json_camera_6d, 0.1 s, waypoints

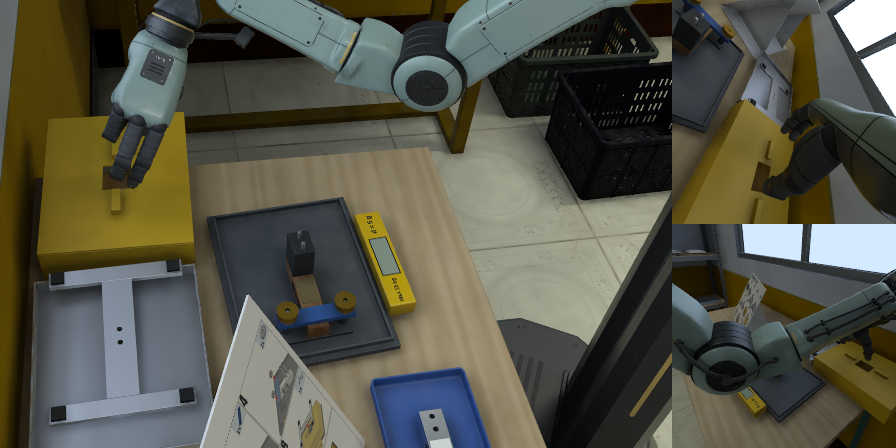R -282 -106 1161, -44 58 69, -10 73 -68, 83, tips 20 6 149, 30 110 150, 8 107 150, -13 48 80. Base. Camera 951, 8 -67 -74
{"arm": {"position": [-0.282, -0.106, 1.161], "rotation": [0.894, 0.363, 0.262, -0.096, 0.727, -0.680], "gripper": 0.083, "thumb": [0.020, 0.006, 0.149], "index": [0.030, 0.110, 0.150], "middle": [0.008, 0.107, 0.150], "ring": [-0.013, 0.048, 0.080]}, "base": [0.000, 0.000, 0.000]}

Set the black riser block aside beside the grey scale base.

{"arm": {"position": [-0.224, -0.089, 1.138], "rotation": [0.865, 0.501, 0.018, -0.370, 0.663, -0.650], "gripper": 0.053, "thumb": [0.020, 0.021, 0.149], "index": [0.030, 0.092, 0.150], "middle": [0.009, 0.089, 0.150], "ring": [-0.013, 0.049, 0.079]}, "base": [0.000, 0.000, 0.000]}
